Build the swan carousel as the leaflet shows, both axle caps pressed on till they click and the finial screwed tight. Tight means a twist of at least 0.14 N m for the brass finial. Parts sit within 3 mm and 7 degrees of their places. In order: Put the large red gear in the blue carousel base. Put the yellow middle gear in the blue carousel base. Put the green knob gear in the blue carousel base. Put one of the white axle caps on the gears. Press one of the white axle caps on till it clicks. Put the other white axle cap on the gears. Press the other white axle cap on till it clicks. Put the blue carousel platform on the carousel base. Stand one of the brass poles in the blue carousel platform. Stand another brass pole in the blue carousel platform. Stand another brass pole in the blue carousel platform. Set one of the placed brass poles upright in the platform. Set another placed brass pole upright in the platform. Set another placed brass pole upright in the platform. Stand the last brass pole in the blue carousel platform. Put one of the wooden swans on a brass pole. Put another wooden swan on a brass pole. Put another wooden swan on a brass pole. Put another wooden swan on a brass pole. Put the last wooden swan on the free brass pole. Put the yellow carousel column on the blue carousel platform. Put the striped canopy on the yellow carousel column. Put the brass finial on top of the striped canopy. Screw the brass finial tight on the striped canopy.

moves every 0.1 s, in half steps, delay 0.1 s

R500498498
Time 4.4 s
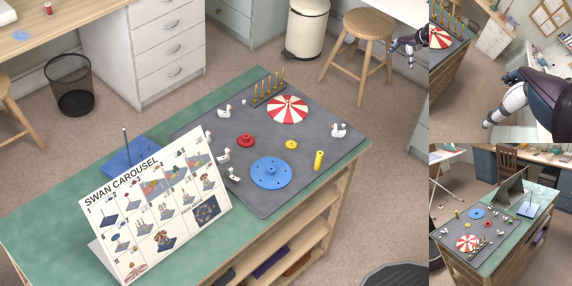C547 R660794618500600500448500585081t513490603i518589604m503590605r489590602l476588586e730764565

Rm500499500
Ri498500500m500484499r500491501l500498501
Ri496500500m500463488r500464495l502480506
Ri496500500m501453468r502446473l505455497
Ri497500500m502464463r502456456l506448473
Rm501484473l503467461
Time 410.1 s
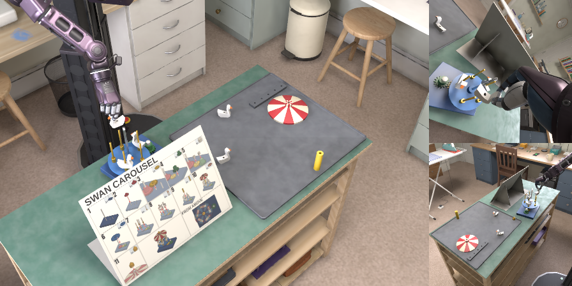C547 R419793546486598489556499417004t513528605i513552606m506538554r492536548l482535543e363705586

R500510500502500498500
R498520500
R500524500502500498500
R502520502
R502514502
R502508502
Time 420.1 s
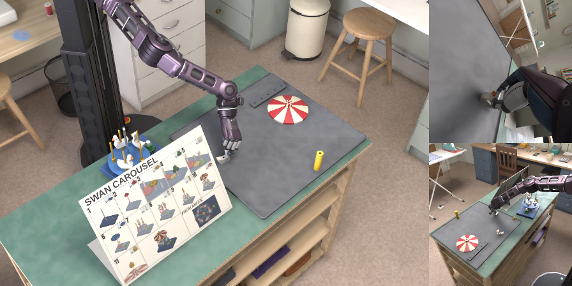C547 R510836549471594483551500414007t513525604i513552605m506536563r492534555l482533550e452760586

Rt500501500i500497499m500500499
Rt500505499i501494498m500500498r500500498l500500498
R498496502m500500497l501500498
R498490502t501507498i501494498r500500498
R498478502t501507498m500500497r500500498l501500498
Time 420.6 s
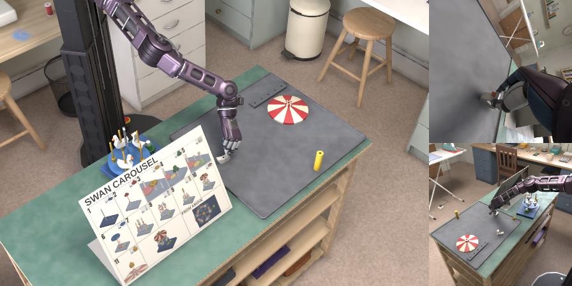C547 R510836549471594483551500414006t513525604i513550605m506536561r492534553l482533549e452760586

R498464502m500500497r500500498
R498466502r500500498l500500498
hold
R498492502m500501498r499501498l500501499
hold
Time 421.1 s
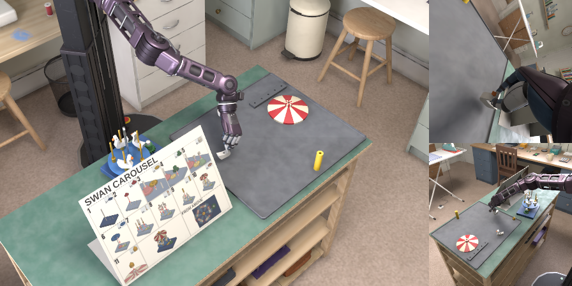C547 R510830549471594483552500414005t513526604i513550605m506536557r492534551l482533546e450756583

R498498502
R496496501
R484482499
R467464496500496500500
R444448492500488502500
R423438490498482502500
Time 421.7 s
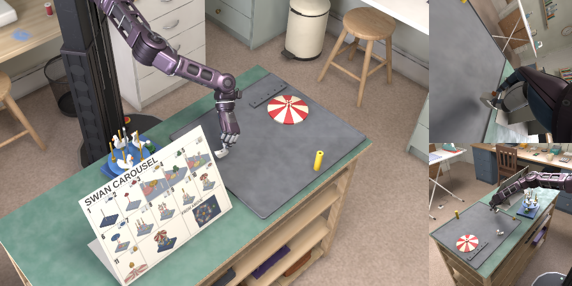C547 R507827549471594482552500415006t513526604i513550605m506537556r491535550l482534546e446753580

R410436489498476502500
R406438487500470502500
R406440487500468502500
R404440488498466502500
R404442488498466502500
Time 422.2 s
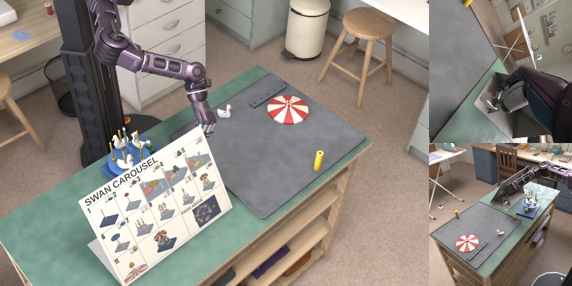C547 R486812545475594475569500428005t513526604i513550605m506537556r491535550l482534546e419742567

R404444486500466502500
R404444486500466502500
R402446486498468502500
R401446484498470502500e376482534
R401450484498474502500
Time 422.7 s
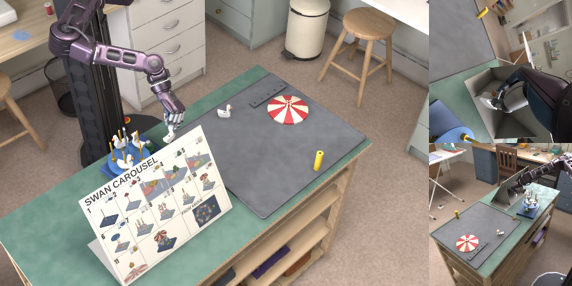C547 R463798541482593468587500450005t513526604i513550605m506537556r491535550l482534546e386735568

R412460486500480500500
R422472488500488502500
R449492491
R475512497
hold
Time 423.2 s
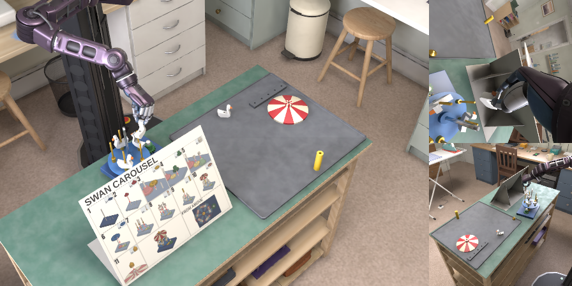C547 R442790537486592465593501464005t513526604i513550605m506537556r491535550l482534546e365730578

R500508502500500500500
hold
hold
hold
hold
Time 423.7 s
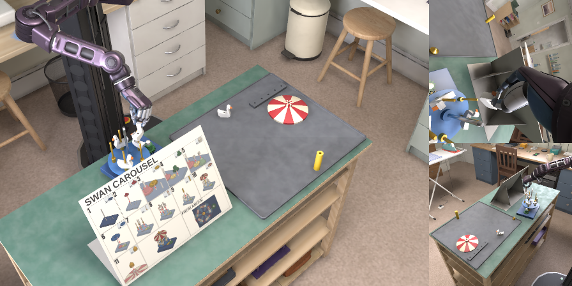C547 R441792537486592465593501464005t513526604i513550605m506537556r491535550l482534546e364730578

hold
R504500501
R506500501
R504500501
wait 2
R500512502498498500500
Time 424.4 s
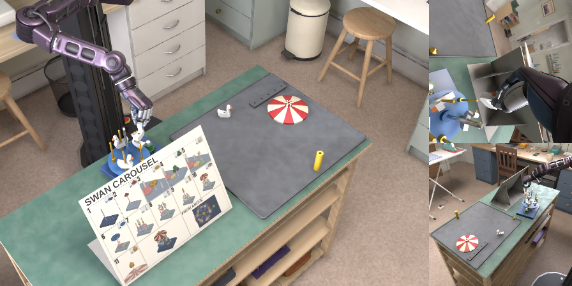C547 R442792537486592465593501464005t513526604i513550605m506537556r491535550l482534546e365730578

R498526502498498498500
R498530502
R500524502
R502516502
R503510504
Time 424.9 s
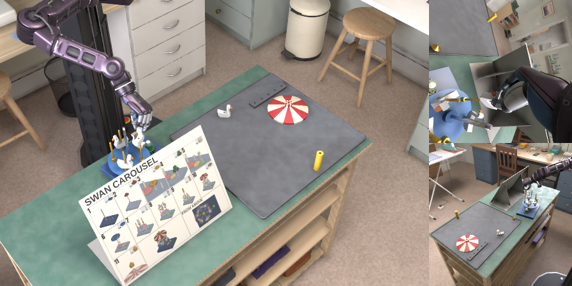C547 R441798537487592464594500465005t513526604i513550605m506537556r491535550l482534546e365732577

R503508504
R503506504e498512500
R502504502e498510500
R500504502e498502500
hold
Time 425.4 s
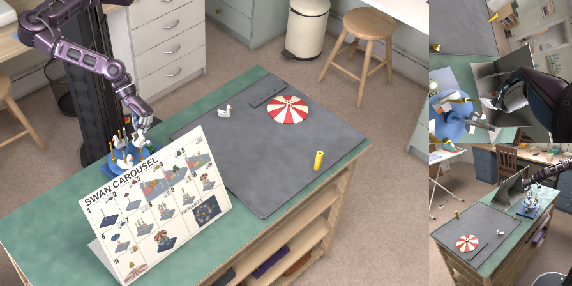C547 R441799537487592464594500465005t513526604i513550605m506537556r491535550l482534546e365733577

hold
R502500502
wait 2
R500502502
R500506502
R502508502
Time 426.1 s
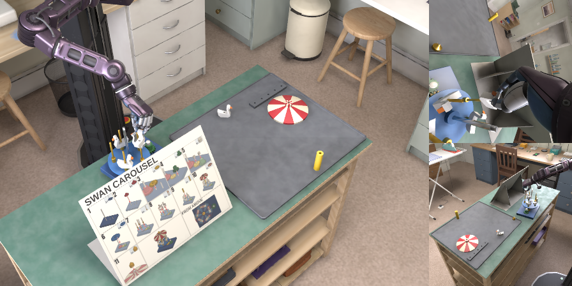C547 R441800537487592464594500465005t513526604i513550605m506537556r491535550l482534546e366733577

R502508502
hold
hold
hold
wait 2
R500516502
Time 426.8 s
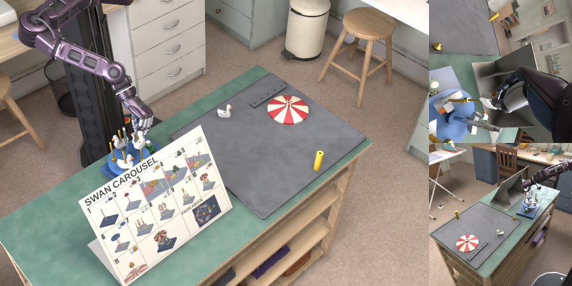C547 R441802537487592464594500465005t513526604i513550605m506537556r491535550l482534546e366734577

R500532502
R502546502
R503550504
R503548504
R502544502e515520493
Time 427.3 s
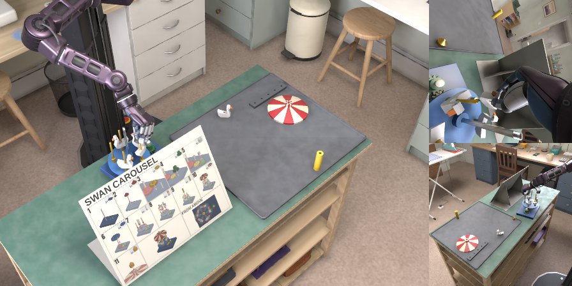C547 R441811537487592464594500465005t513526604i513550605m506537556r491535550l482534546e369736575

R502534502e509520496
R500522502
R500510502
hold
hold
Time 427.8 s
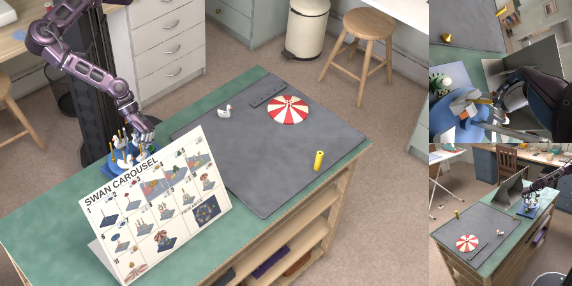C547 R441817537487592464594500465005t513526604i513550605m506537556r491535550l482534546e371740574

R502498502t501505499i501496499l500500499
R502496502t500502500i500499500l500500499
Rt500499500i500501500l500500501
Rt500497500i500503500l500500501
Rt500495500i500505500
Rt500492500i500509500m500500502r500499502l500500501
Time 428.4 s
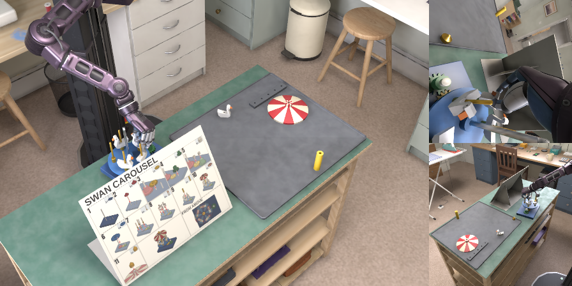C547 R441817537487592464594500465009t513524604i513553605m506537556r491535550l482534546e371740574

Rt500496500i499507500r500498503l501499502
Rt500498500m500500505l501499503
Rr500499502
R500490502m500499504r500500502
R500472502m499500501l500500501
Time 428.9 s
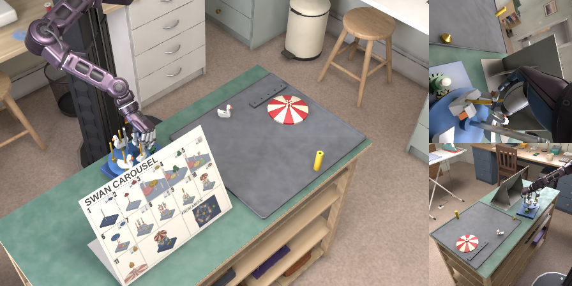C547 R441817537487592464594500465018t513519604i512561606m506537561r491533553l482533549e371740574

R501448504500498500500m499500501l500500501
R503428507500496500500m500500501r500500501
R509428517504488499500
R518446529506476499500
R522472541508466499500
